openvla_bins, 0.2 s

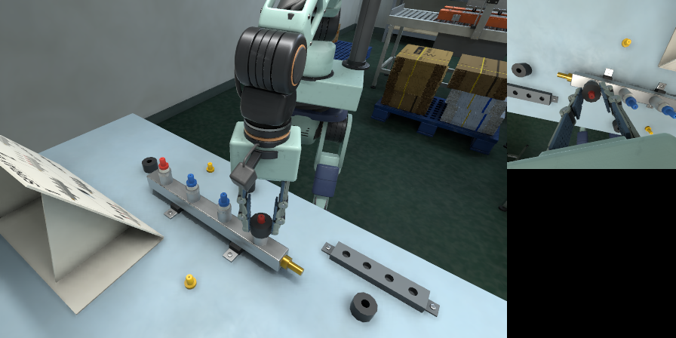R 14 92 501, -2 78 63, -99 -9 8, 39. Base. Camera 496, 3 -77 -63

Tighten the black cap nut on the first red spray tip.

128 128 128 126 196 184 54 128 128 128
